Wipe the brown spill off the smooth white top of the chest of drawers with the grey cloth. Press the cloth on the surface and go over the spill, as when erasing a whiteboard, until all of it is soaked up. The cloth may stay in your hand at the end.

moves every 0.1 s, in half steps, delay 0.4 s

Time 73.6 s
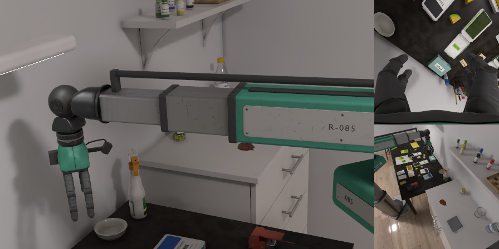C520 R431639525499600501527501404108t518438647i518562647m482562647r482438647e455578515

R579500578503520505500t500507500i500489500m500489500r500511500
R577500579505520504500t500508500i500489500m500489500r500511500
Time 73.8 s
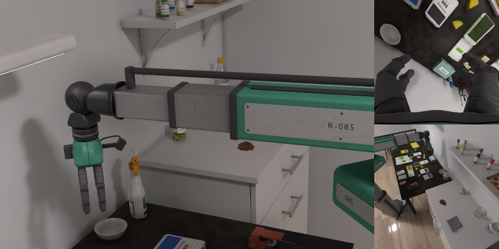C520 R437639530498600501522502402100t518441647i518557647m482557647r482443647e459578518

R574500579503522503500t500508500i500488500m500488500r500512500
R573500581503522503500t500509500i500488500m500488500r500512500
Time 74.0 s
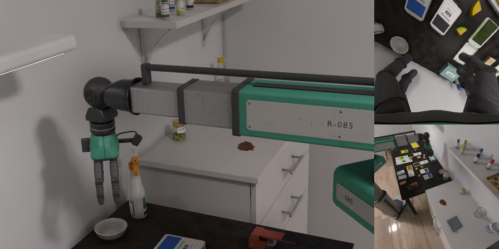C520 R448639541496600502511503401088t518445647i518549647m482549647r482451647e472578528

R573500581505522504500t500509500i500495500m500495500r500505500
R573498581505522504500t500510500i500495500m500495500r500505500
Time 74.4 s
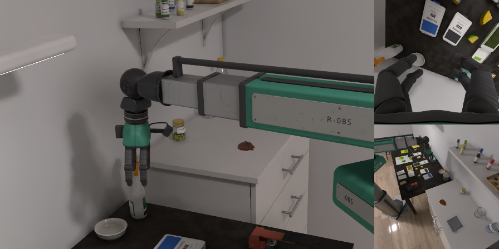C520 R465639559494600505495505400064t518456647i518535647m482535647r482465647e489578541

R568500584505522504500t500503500i500498500m500498500r500502500
R568500584505522504500t500507499i500492498m500492498r500508498
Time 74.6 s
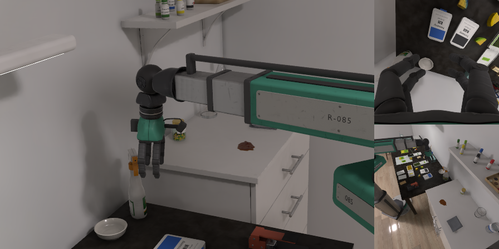C520 R473639568492599507486506401055t518462647i518533647m482533647r482467647e497578547

R567498586503522503500t500501500i500506501m500506501r500494501
R565498587503522503500
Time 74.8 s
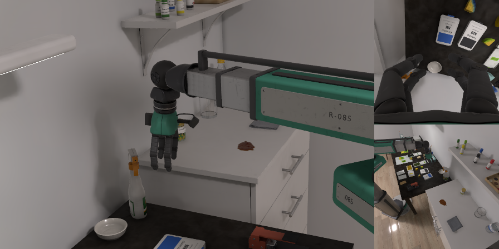C520 R481639577492599509479507403044t518468647i518528646m482528646r482472646e504578554

R565498587505522504500
R565498587505520504500
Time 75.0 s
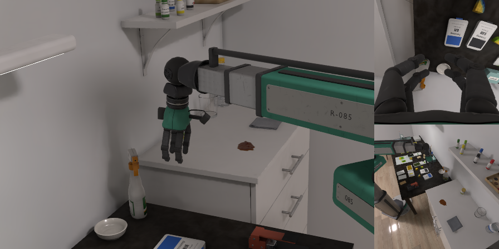C520 R487639584491599510472507404040t518469646i518525646m482525646r482475646e507578557

R564500589502520504500
R561500589502522504500
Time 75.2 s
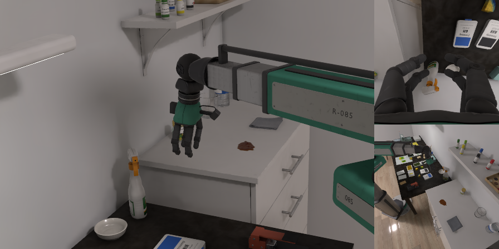C520 R496639596491599512462508408041t518471646i518528646m482528646r482472646e517578569

R561498589503522503500
R560496591505522504500
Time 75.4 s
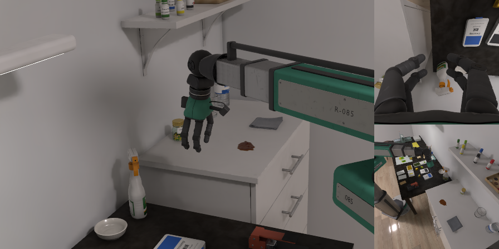C520 R501638604490598514456508410043t518470646i518529647m482529646r482471647e520578572

R559498592505522504500
R559498592503522503500
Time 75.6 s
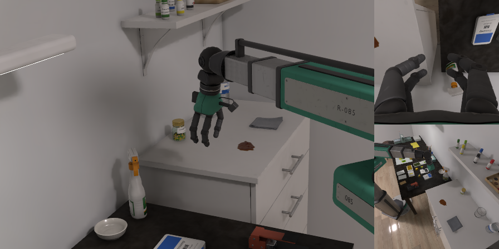C520 R510638616489598515447508415044t518470646i518530647m482530647r482470647e529578584

R557498594503522503500
R556498593503520503500
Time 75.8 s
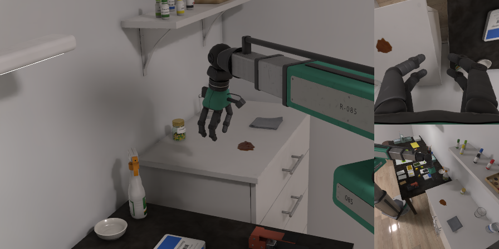C520 R515638623489598517442508419044t518470646i518530647m482530647r482470647e532578588

R555498594505520504500
R552498594505522504500
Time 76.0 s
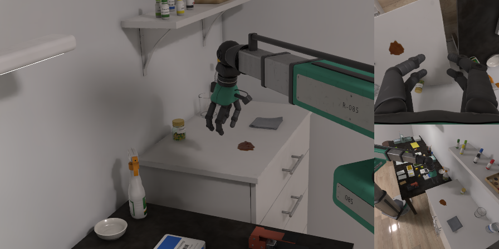C520 R522638634489598519435508424044t518470646i518530647m482530647r482470647e537578597

R552498594503522503500
R550498596503522503500
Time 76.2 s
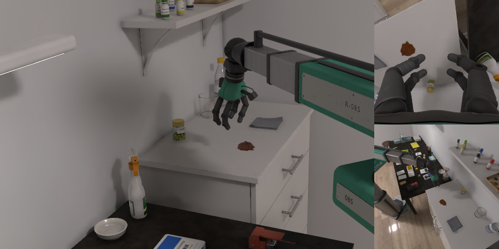C520 R529638644490597521429508430044t518470646i518530647m482530647r482470647e542578606

R549498598503522505500
R549498598503522505500
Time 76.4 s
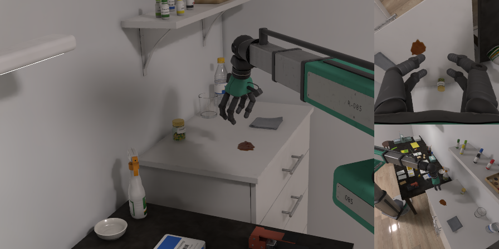C520 R535637655490597523424507436044t518470646i518530647m482530647r482470647e547578614

R549498598503522503500
R546498598503520503500
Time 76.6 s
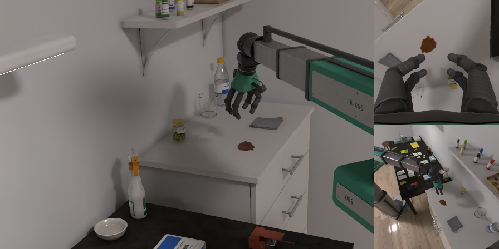C520 R540637665491596525419507442044t518470646i518530647m482530647r482470647e552578624

R545498599505520504500
R542498600505522504500
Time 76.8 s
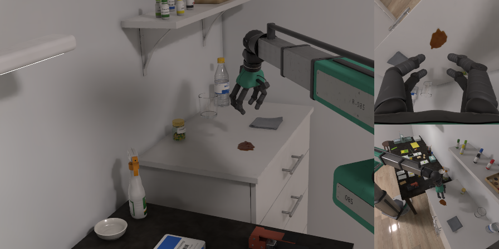C520 R546637676491596526414505450044t518470646i518530647m482530647r482470647e556578633

R542498600503522503500
R541496601502522504500
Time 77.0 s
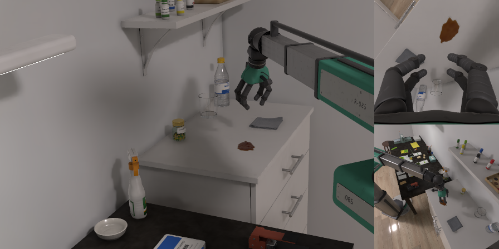C520 R552637687492596528410505457044t518470646i518530647m482530647r482470647e560578643

R541496601503522505500
R536498595505520504500
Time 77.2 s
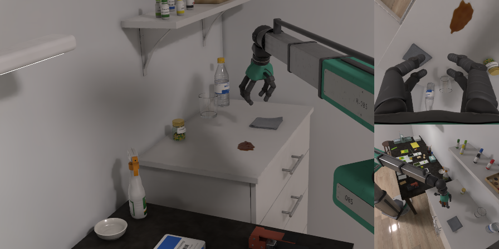C520 R557637698493595530407504464044t518470646i518530647m482530647r482470647e564578653

R531498585503518503500
R525498567503514503500
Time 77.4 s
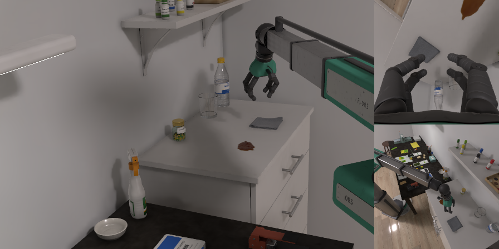C520 R563636712494595532403503474044t518470646i518530647m482530647r482470647e569578668

R519498546502510501500
R510498526
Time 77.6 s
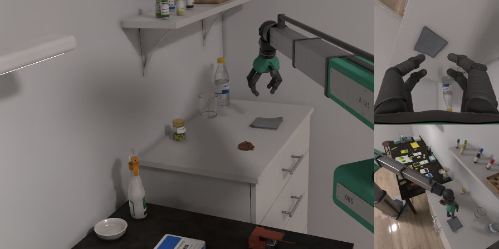C520 R566636721495594533402501480044t518470646i518530647m482530647r482470647e571578673

R502498510500502500500
hold
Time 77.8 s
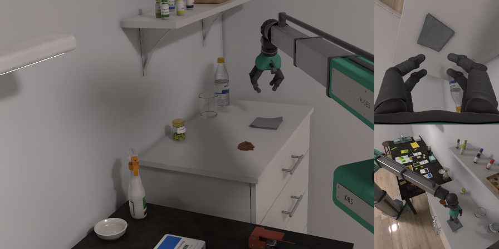C520 R570636731496594534401500488044t518470646i518530647m482530647r482470647e575578685

R498500499
hold
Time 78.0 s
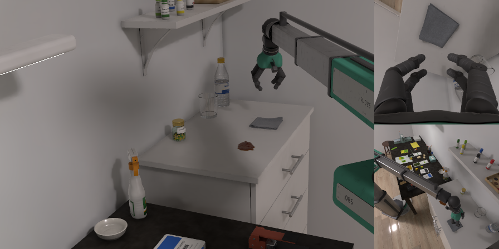C520 R571636734497594534401500490044t518470646i518530647m482530647r482470647e575578687

hold
R500502500
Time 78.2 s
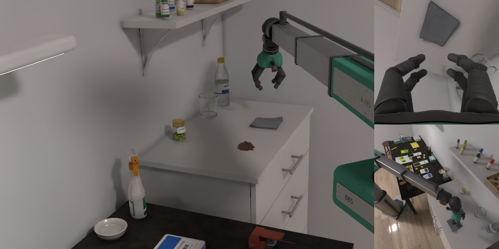C520 R571635735497594534400500490044t518470646i518530647m482530647r482470647e576578689

R500510500e501510498
R500522500e501522498
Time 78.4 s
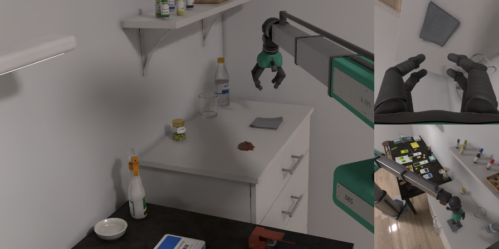C520 R571636735497594534400500490044t518470646i518530647m482530647r482470647e575578689

R500536500e500534500
R500548500e500542503
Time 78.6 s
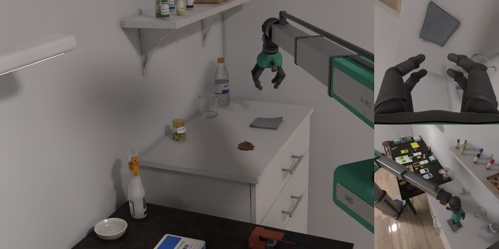C520 R571636735497594534400500490044t518470646i518530647m482530647r482470647e575578689

R500558500e499544507
R500556500e501544506
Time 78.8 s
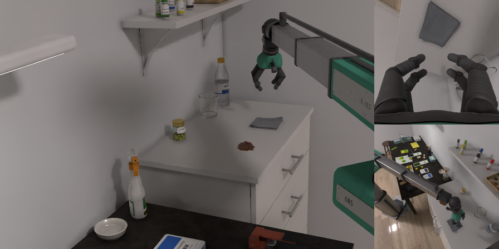C520 R571638735497594534400500490044t518470646i518530647m482530647r482470647e575580688

R500554500e500542503
R500554500504500501500e500542500
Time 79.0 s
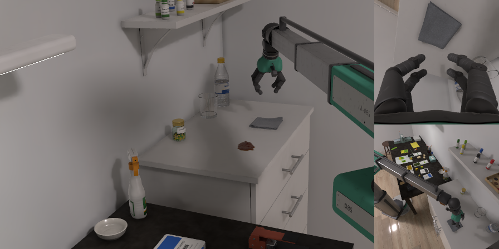C520 R571643735497594534400500490044t518470646i518530647m482530647r482470647e575585689

R500554500e500542500
R500554500e500542500
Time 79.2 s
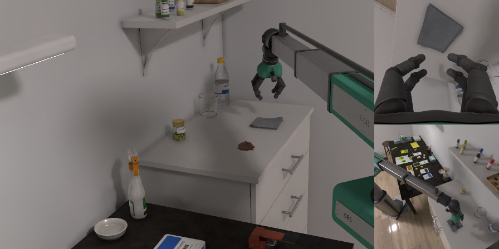C520 R571647735497594533400500490044t518470646i518530647m482530647r482470647e575588689

R500552500e500542500
R500550500e500542500
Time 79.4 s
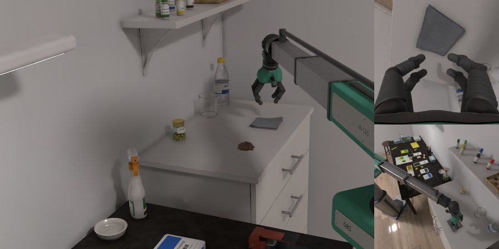C520 R571652734497594533400500490044t518470646i518530647m482530647r482470647e575593689

R500542500e499542494
R500526500e501528496
